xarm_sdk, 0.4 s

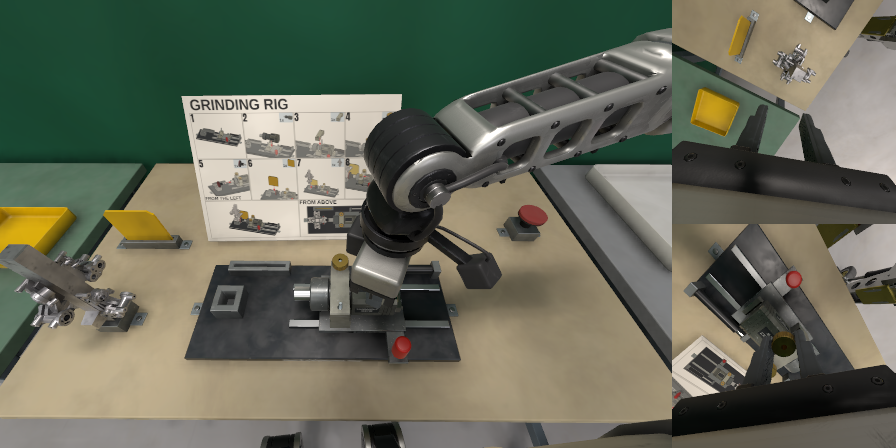R 280 -81 165, 0 0 -100, -87 50 0, 27. L 359 410 361, 0 0 -100, -98 -18 0, 40. Base. Head -5 50. Camera 117 -7 501, 64 -6 -77, -9 -100 0
right.set_servo_cartesian([280.2, -80.7, 165.3, 180.0, 0.1, -120.0])
right.set_gripper_position(206)
left.set_servo_cartesian([359.3, 409.9, 360.9, 179.8, -0.1, -79.9])
left.set_gripper_position(311)
base.move(0.0, 0.0, 0.0)
head.move(-5.3, 49.9)

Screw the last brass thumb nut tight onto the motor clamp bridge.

right.set_servo_cartesian([283.7, -32.0, 143.4, 180.3, 0.4, -92.3])
right.set_gripper_position(131)
left.set_servo_cartesian([359.4, 410.2, 361.4, 179.9, -0.2, -79.9])
head.move(-5.2, 49.9)
